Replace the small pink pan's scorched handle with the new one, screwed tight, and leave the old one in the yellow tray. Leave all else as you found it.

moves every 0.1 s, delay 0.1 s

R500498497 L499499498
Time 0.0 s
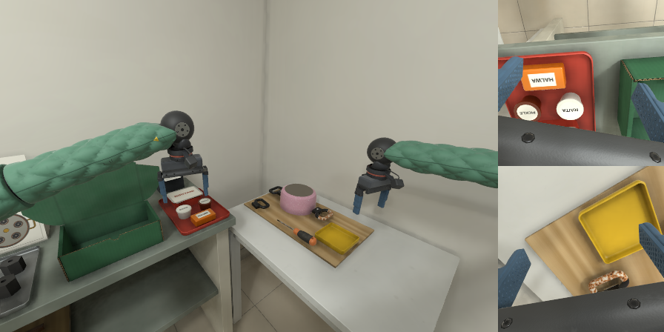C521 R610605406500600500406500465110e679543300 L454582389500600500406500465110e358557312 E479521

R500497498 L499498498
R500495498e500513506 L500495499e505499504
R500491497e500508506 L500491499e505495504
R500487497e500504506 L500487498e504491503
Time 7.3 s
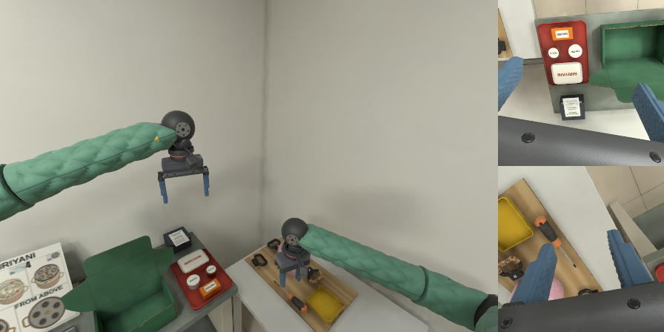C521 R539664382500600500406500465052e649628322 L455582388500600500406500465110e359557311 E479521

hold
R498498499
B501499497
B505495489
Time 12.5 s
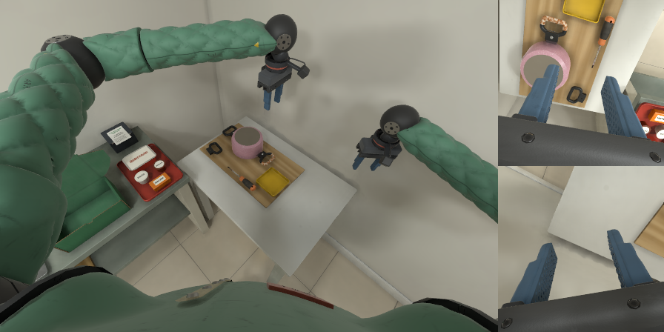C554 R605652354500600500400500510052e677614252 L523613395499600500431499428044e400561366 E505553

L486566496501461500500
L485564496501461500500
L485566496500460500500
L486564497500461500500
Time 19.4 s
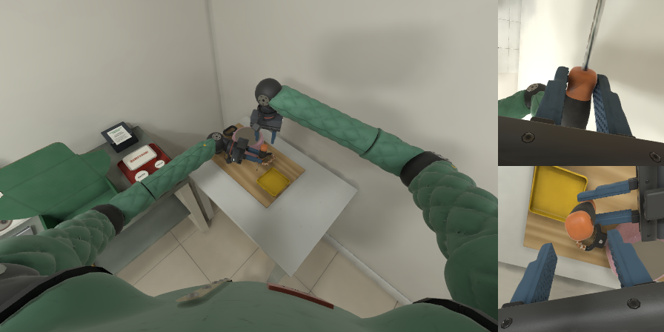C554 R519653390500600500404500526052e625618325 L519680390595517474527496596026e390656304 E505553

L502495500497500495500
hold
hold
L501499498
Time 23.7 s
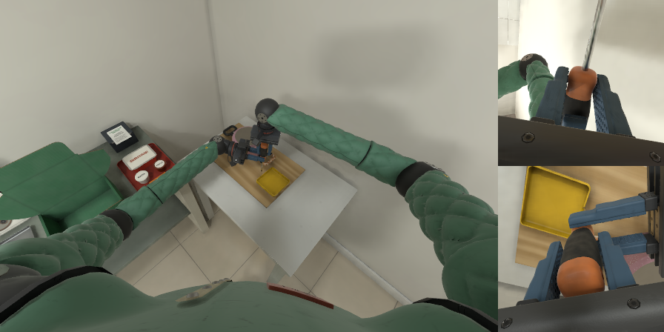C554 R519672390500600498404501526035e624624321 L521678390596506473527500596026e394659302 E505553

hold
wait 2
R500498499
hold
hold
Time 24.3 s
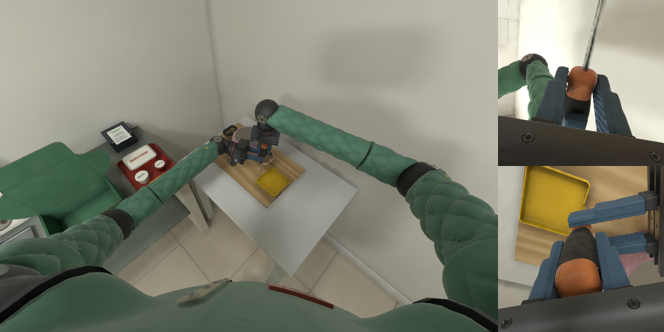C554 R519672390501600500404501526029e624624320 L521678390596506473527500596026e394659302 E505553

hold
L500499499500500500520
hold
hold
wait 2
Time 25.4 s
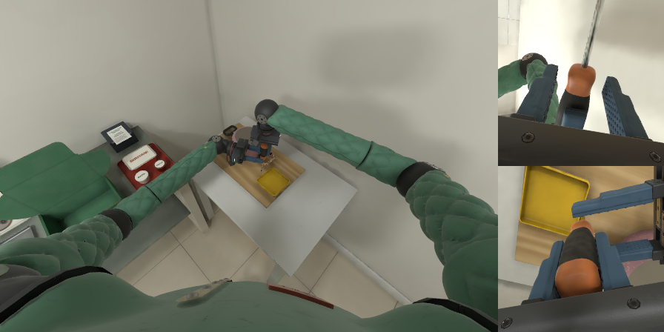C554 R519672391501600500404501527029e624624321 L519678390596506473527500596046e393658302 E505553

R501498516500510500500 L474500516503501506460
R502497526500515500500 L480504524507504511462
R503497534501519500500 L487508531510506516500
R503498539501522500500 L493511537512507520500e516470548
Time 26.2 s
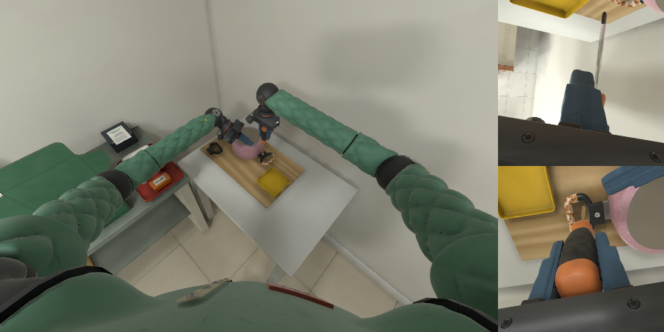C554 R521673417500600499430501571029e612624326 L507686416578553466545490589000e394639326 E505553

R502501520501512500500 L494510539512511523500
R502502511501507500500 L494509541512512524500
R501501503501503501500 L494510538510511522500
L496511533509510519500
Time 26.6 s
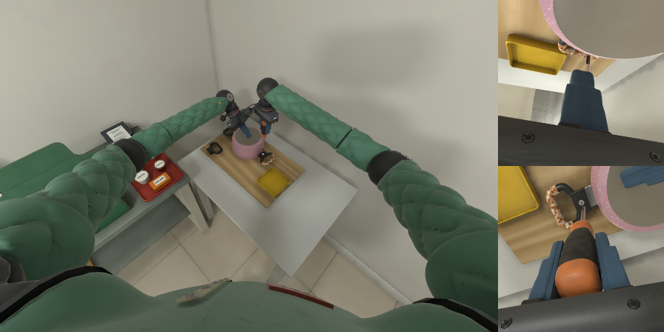C554 R522674424500600499442501581029e607623329 L505692434549581467563493577000e408624344 E505553

L496515523507508515500
L497518513504505509500
L499519505502503505500
L500515500
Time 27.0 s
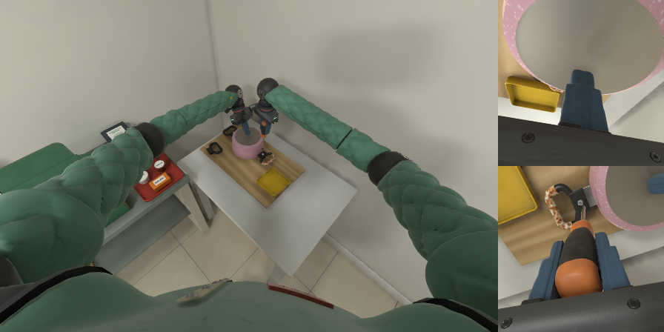C554 R521674424500600500442500582029e606624329 L502699444531590469571500570000e422615353 E505553

L500510498
L500506498
L500506498
hold
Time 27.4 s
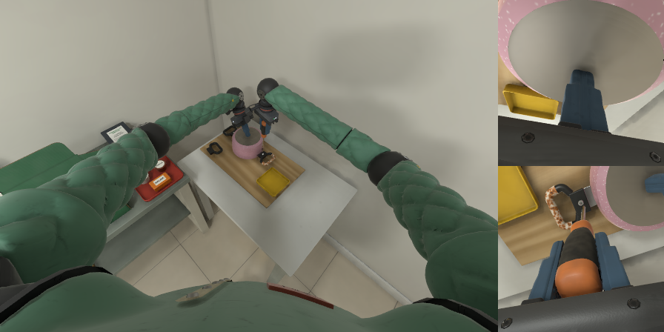C554 R522674425500600500442500581029e606624330 L503702445529591470572500570000e426616354 E505553

hold
hold
hold
hold
hold
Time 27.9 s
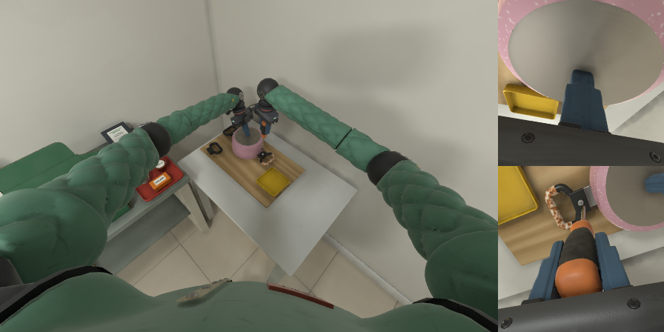C554 R522674425500600500442500581029e606624330 L503702445529590469572501570000e427616355 E505553

R499498500
hold
hold
hold
Re498492507
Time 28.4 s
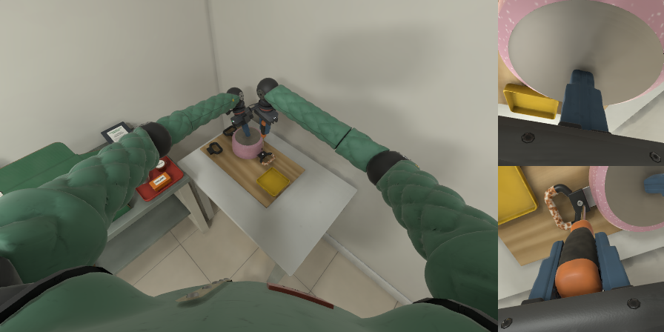C554 R521674426500600500442500581029e605624331 L503702445529590469572501570000e428616355 E505553

Re504479512
Re507471516
R501497500500500500500e507467517
Re505468516
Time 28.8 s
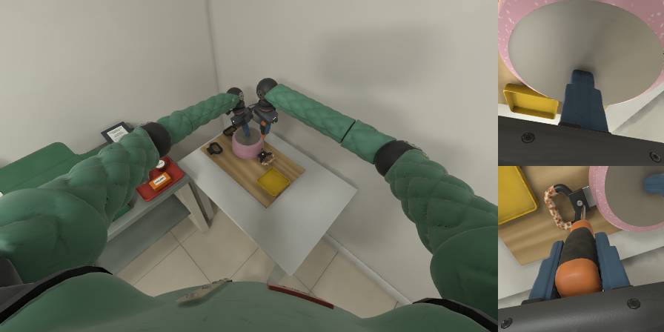C554 R521674426500600500442500581029e609616334 L503702445529590469572501570000e428615355 E505553

Re503467516
R500498499e501468515
Re498468515
Re497468514
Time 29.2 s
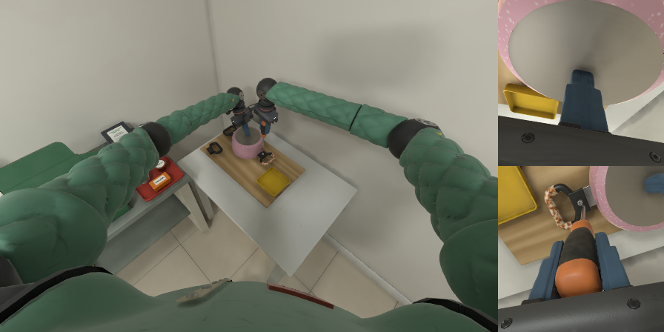C554 R521674426500600500442500581029e613602340 L503702445529590469572501570000e427615355 E505553

Re495467514
Re492469514
Re491469513
Re489468513
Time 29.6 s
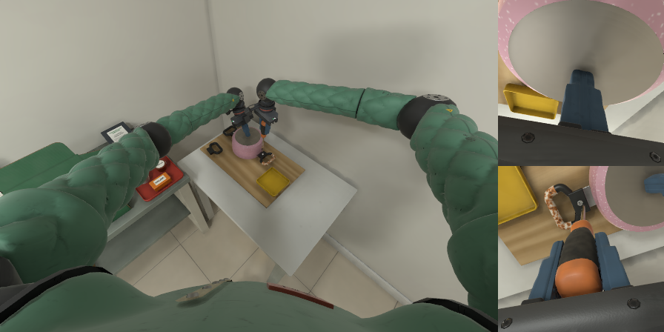C554 R521674426500600500442500581029e614587345 L503702445529590469572501570000e427616355 E505553

Re486469513
Re485470512
Re484471511
Re484477509
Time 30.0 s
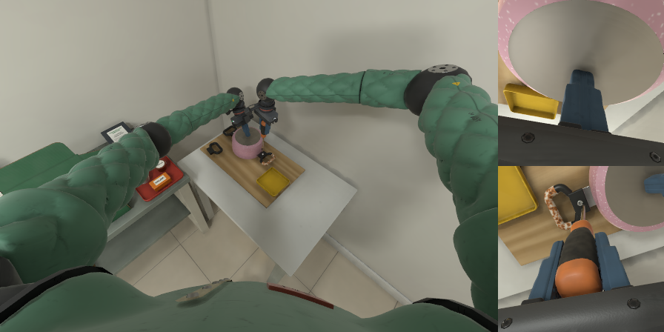C554 R521674425500600500442500581029e612571350 L503702445529590469572501570000e427615354 E505553

hold
hold
hold
hold
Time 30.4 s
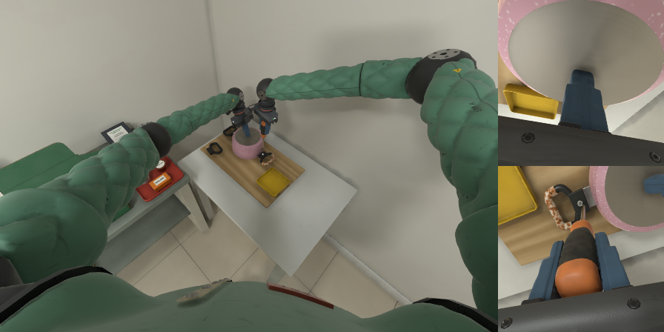C554 R521674425500600500442500581029e609564351 L503702445529590469572501570000e428616354 E505553

hold
R503507497
R505514496
R504515496
R502511498e491511502
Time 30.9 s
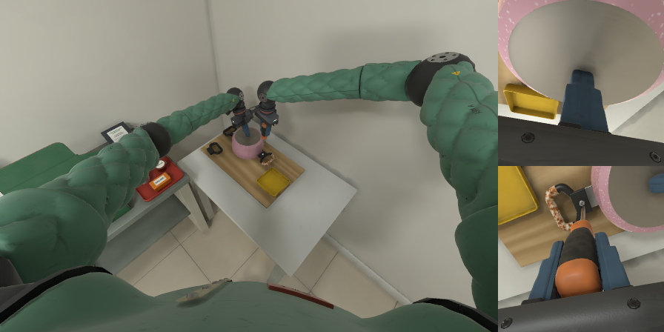C554 R522677425500600500442500581029e610566351 L503702445529590469572501570000e427616354 E505553

R501508499
R500506499500497500500
R500504499500482500500
R501501500500465500500e493508501
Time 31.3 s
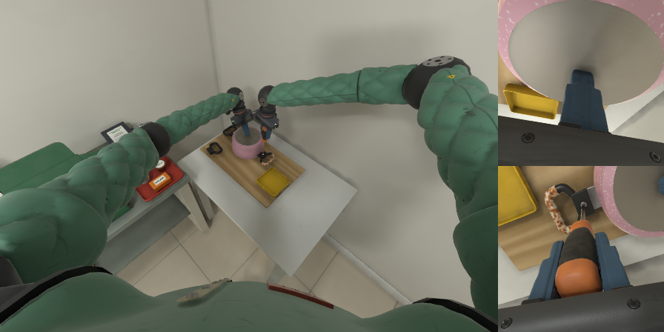C554 R523681424500600500442500581029e609568351 L503702445529590469572501570000e427616354 E505553

R502501501500457500500
R501500501500455500500e492507502
R501500501500455500500
R500500501500455499500e492507501
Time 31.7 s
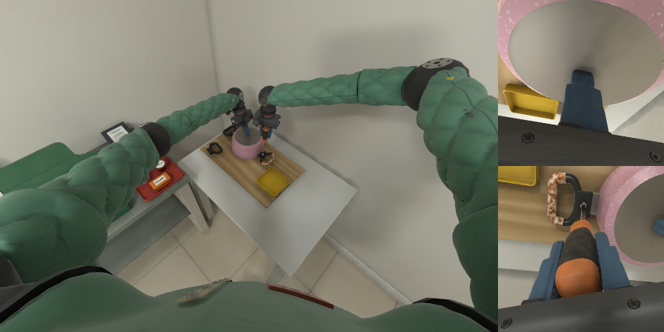C554 R523682425499600500406499535029e609568351 L503702445529591469572500570000e427616355 E505553

R500500501501455499500
R500500501501455499500e491506502
R500500501500456500500
R500500502500456500500e491506502
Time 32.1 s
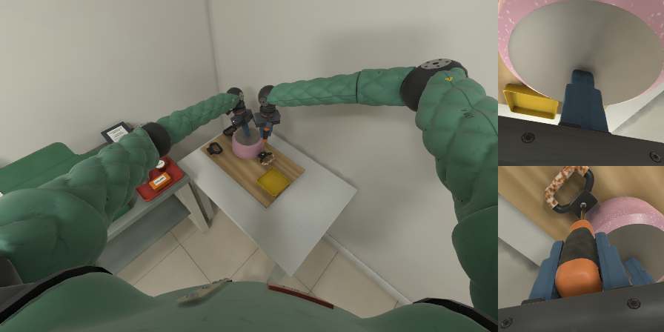C554 R523682426500600500403500478029e609569351 L503702445529590469572500570000e428616354 E505553

R499500501501456499500
R499500500501455499500e491506502
R499500500501455499500
R499500501501456500500e491507502
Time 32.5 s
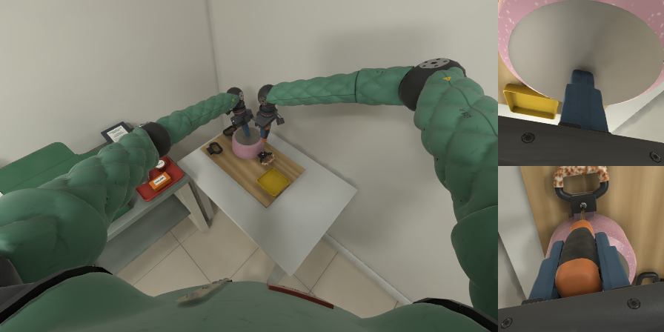C554 R523682427499600499444499417029e608569352 L503702445529590469572500570000e427616354 E505553

R498500500501456499500
R498500499501456499500e489506503
R498500499502455500500
R498500499501456500500e493506501
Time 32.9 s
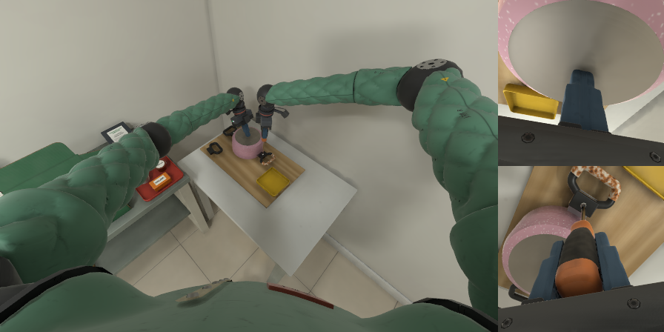C554 R522682427500600499499499400029e607569352 L503702445529590469572500570000e427616355 E505553

R498500499501456500500
R498500498501456500500e492505502
R499500498501456500500
R499500497501456500500
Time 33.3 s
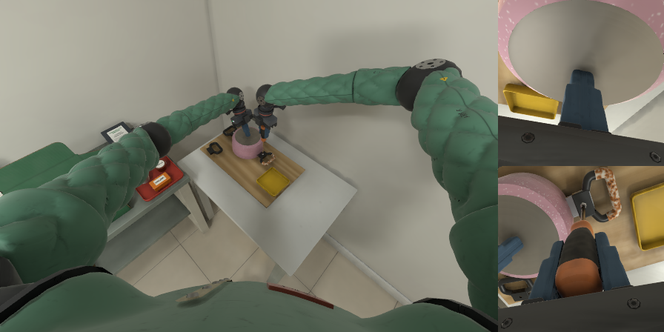C554 R521682427500600499567499426029e606569352 L503702445529590469572500570000e427616355 E505553

R499500497501456500500e494506501
R500500497501456501500
R500500498500456501500e494506501
R500500498500456500500
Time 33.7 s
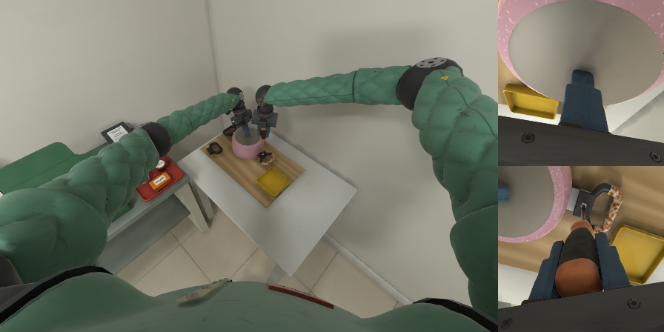C554 R521682426500600500597500475029e607569352 L503702445529590469572500570000e427616355 E505553

R500500497501456500500e495506501
R500500497501458500500
R500500498500475500500
R500500499500490500500
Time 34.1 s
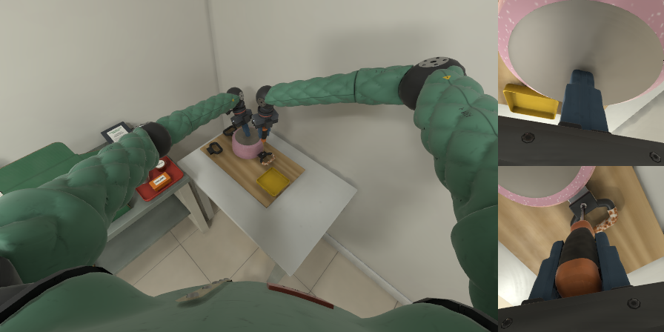C554 R521681425500600500589500545029e607568352 L503702445529590469572500570000e427615355 E505553

hold
hold
R500496499
R500493499500504500500
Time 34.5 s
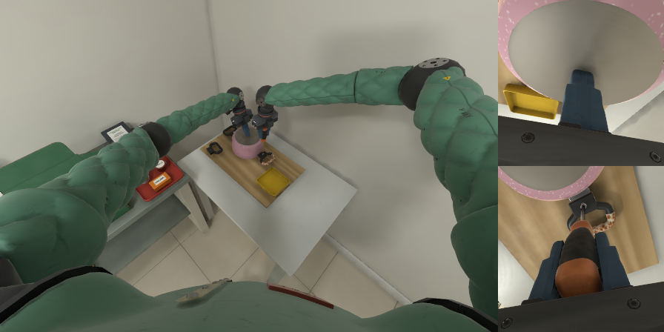C554 R521682425500600500585500553029e608568352 L503702445529590469572500570000e427615355 E505553

R499493500500521500500e493501502
R499496500500538500500e492503502
R499497501500546500500e492506502
R500498501500548500500
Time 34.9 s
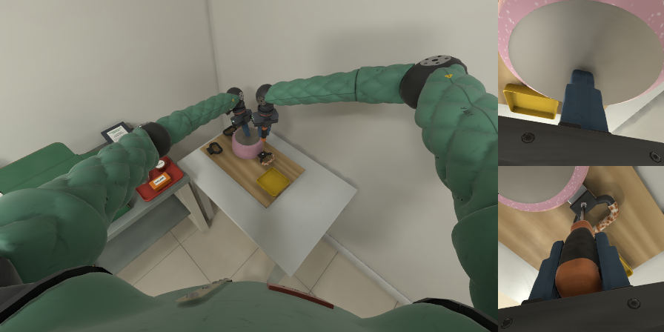C554 R521680425500600500598500518029e608567352 L503702445529590469572501570000e427616354 E505553

R500499501500548500500e493507501
R501499501500549500500
R501498501500548499500e491505502
R502499500500548499500
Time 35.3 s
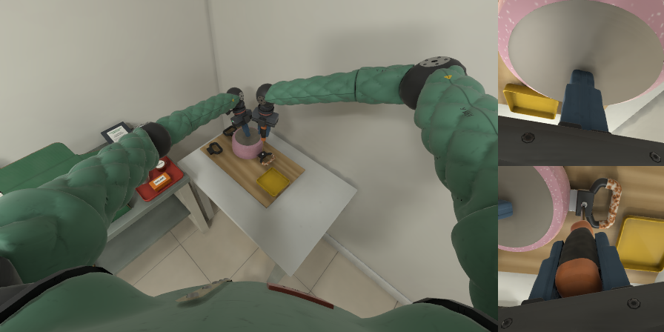C554 R521680426500600500586500448029e608568352 L503702445529590469572500570000e427616354 E505553

R501498501500548500500e494506501
R502499500500547500500
R502498500500548500500e493505502
R502498499500548500500
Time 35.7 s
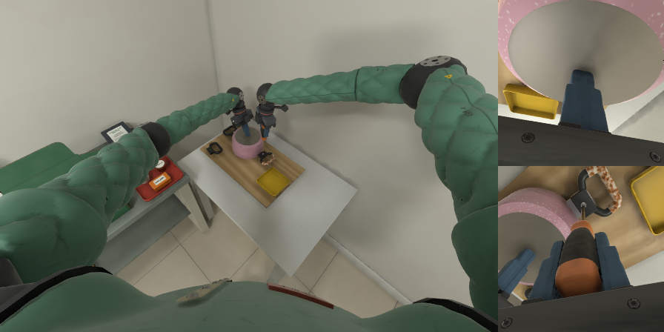C554 R521680426500600500539500408029e608567352 L503702445529590469572500570000e427616354 E505554

R502498499500548500500
R502499499500548500500e493507502
R502499499500548500500
R502498499500548500500e495506501
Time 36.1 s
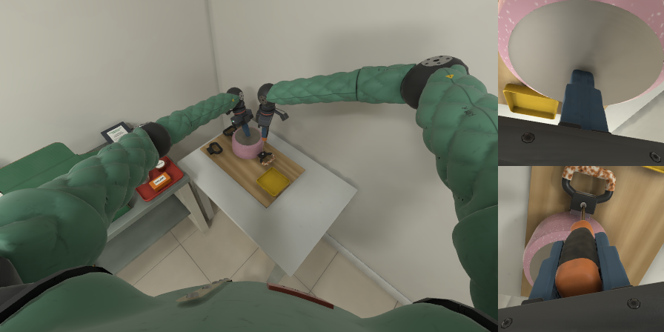C554 R522680426500600500461500408029e608567351 L503702445529590469572500570000e427616354 E505553

R502499497500548500500
R501498497500548499500e494505501
R501499497500548500500
R500498498500548500500e493504502
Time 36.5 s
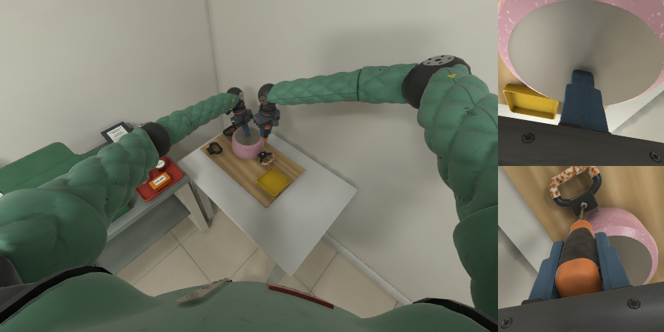C554 R523680426500600500414500449029e609567351 L503702445529590469572500570000e427616354 E505554

R501499497500547500500
R500498497500547500500e495505501
R500499497500548500500
R499498498500548500500e494506501
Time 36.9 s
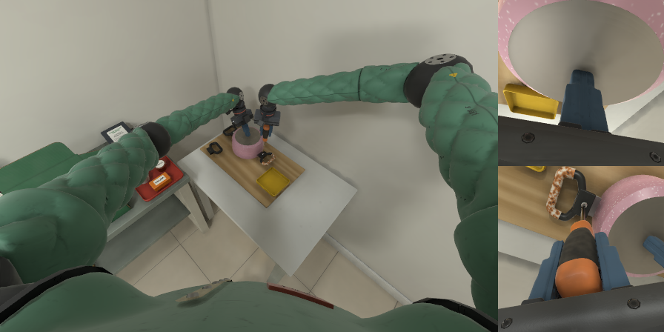C554 R523680425500600500403500526029e609566351 L503702445529590469572500570000e427615354 E505553

R499499497500548500500
R499499498500548500500e492505502
R499499498500548500500
R498498499500544500500
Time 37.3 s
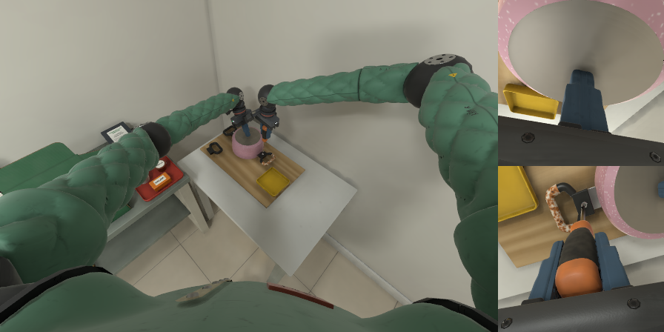C554 R523680424500600500438500578029e609566351 L503702445529590469572500570000e427616354 E505554

R499499498500528500500e494507501
hold
hold
hold
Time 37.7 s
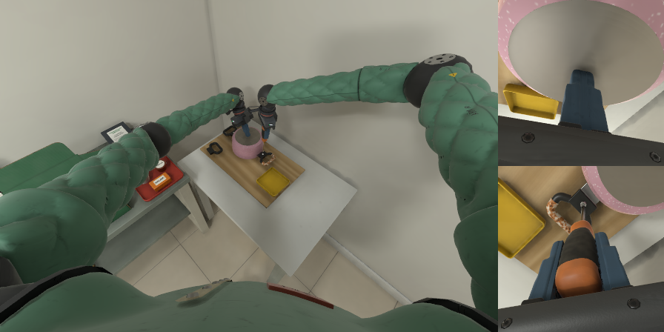C554 R522680424500600500476500597029e609566351 L503702445529590469572500570000e427616354 E505553

R499501499
R499503499
R499504499
R500503500500497500500
R500502499500479500500
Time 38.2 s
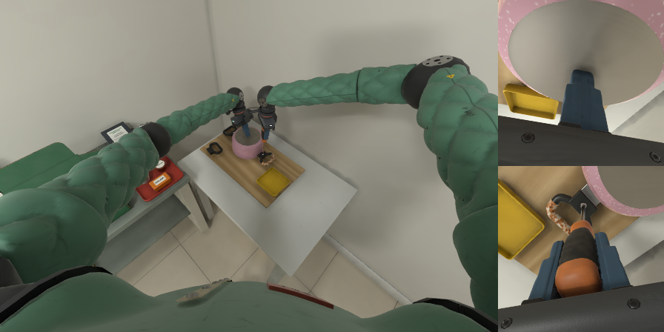C554 R522682424500600500476500597029e609567351 L503702445529590469572500570000e427616354 E505553

R501502499500459500500e492508502
R502502500500449500500
R502501500500447500500e494507501
R502501500500448500500
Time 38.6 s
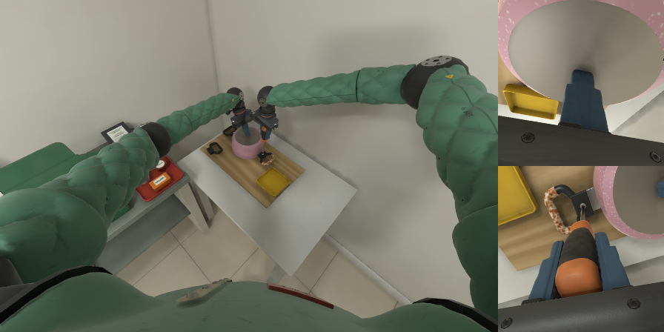C554 R522682425500600500433500574029e608568352 L503702445529591469572500570000e427616355 E505553

R501501501500448500500e493507501
R501501501500448500500
R501501501501449500500e491507503
R500501501501448500500
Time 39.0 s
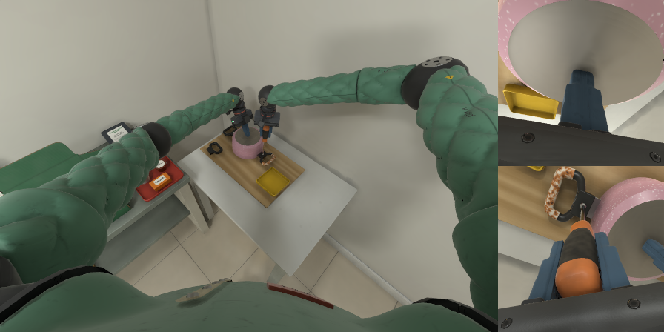C554 R523682425499600499401499515029e608568351 L503702445529591469572500570000e427616355 E505553

R500501501501448499500
R500501501501447499500e491507502
R500501501500449500500
R499501501501448500500e491507502
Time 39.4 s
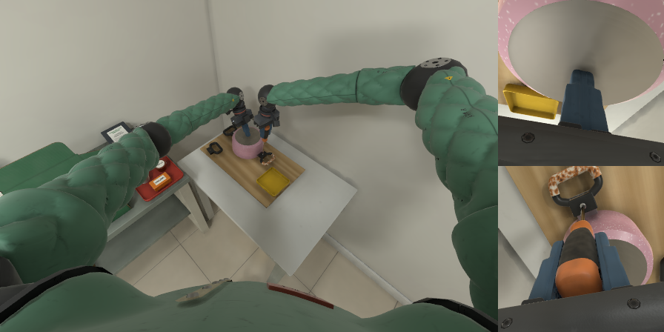C554 R523682426500600500418500442029e608568352 L503702445529591469572500570000e427616355 E505553

R499501500501448499500
R498501500501447499500e490507502
R498501500501447500500
R499501499501448500500e492506502
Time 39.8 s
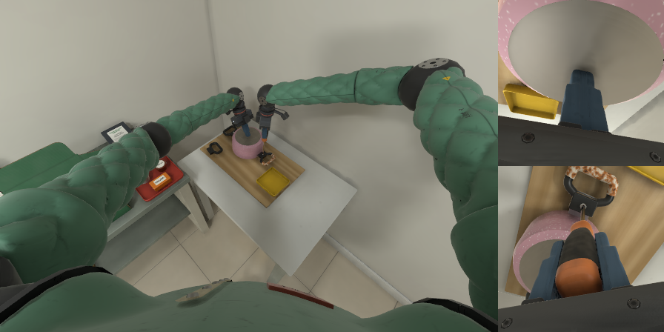C554 R522682427500600499492499400029e607569352 L503702445529591469572500570000e427616355 E505553

R499501499501449500500
R498501499501449500500e491506502
R498500498501448500500
R498500498501448500500e493506501
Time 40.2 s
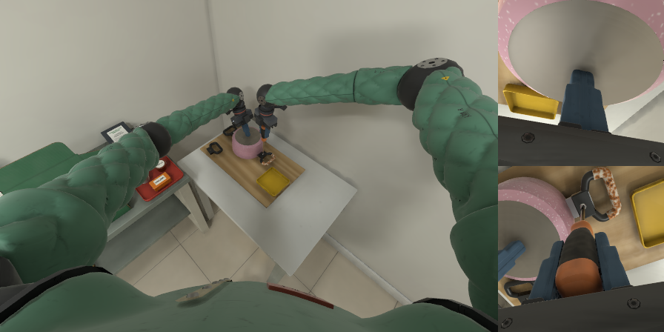C554 R521682427500600499564499423029e607568352 L503702445529591469572500570000e427616355 E505554

R499500497501448500500
R499500497501447500500e493507502
R500500497501447501500
R500500498500448501500e493507502
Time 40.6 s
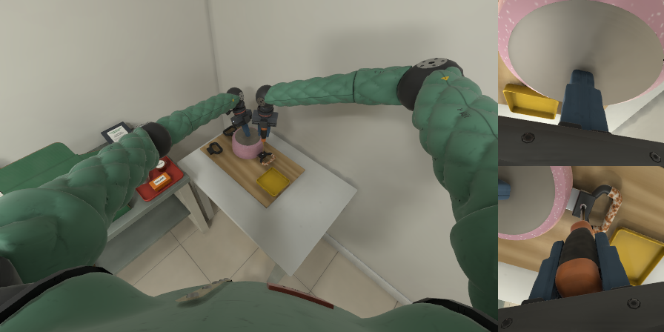C554 R521682426500600500599500489029e607568352 L503702445529591469572500570000e427616354 E505553

R500500498500451500500
R500497498501470500500
R500494498501493500500
R500493500500519500500e495502501
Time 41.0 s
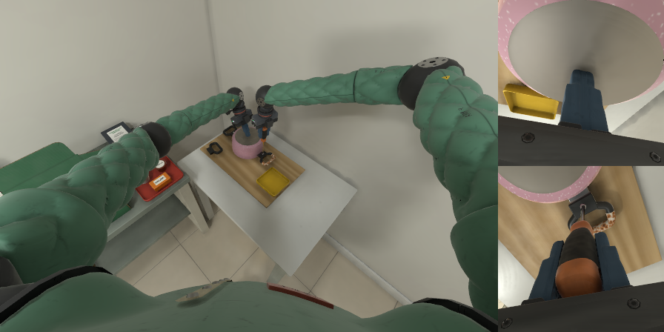C554 R521681425500600500586500551029e607568352 L503702445529590469572500570000e427616354 E505553

R499496501500540500500e492504502
R500498501500550500500e492506502
R500499501500552500500
R500498501500551500500e493507501
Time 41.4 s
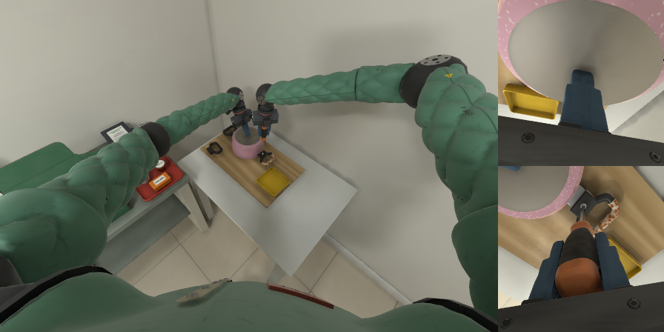C554 R521680425500600500600500505029e607567352 L503702445529590469572500570000e427615354 E505553

R501499500500551500500
R502498500500552500500e491505503
R502499500500552500500
R501498501500551500500e492506502
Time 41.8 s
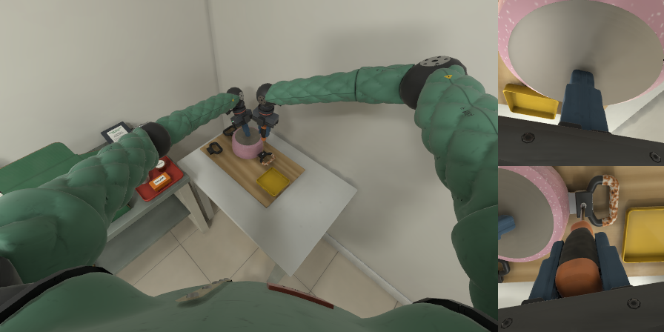C554 R521680426500600500575500433029e607567352 L503702445529590469572500570000e427616354 E505554

R502499499500551500500
R502498499500552500500e495506501
R502499499500552500500
R502498499500551500500e493506502
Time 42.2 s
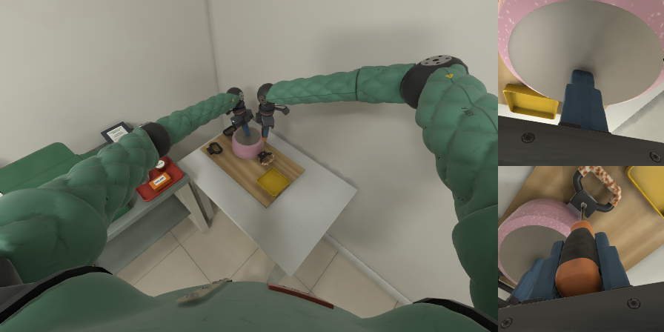C554 R522680426500600500517500401029e608567351 L503702445529590469572500570000e427616354 E505553

R502499498500551500500
R502498497500552500500e495504501
R501499496499553500500
R501498498500552500500e493506502
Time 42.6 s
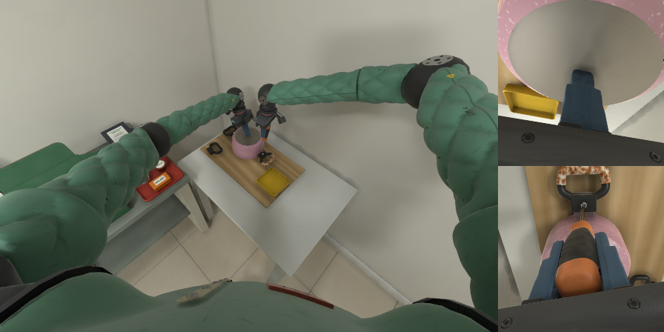C554 R523680426500600500436500423029e608567351 L503702445529591469572500570000e427616354 E505553

R501500497500551500500
R500498497500551500500e495506501
R500499497500551500500
R499498498500552500500e491505503
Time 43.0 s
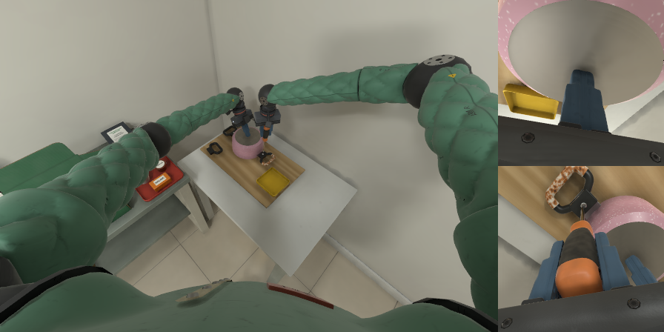C554 R523680425500600500401500490029e609566351 L503702445529591469572500570000e427616354 E505553

R499499497500551500500
R498498498500551500500e492506502
R499499497500552500500
R498498498500553500500e491506503
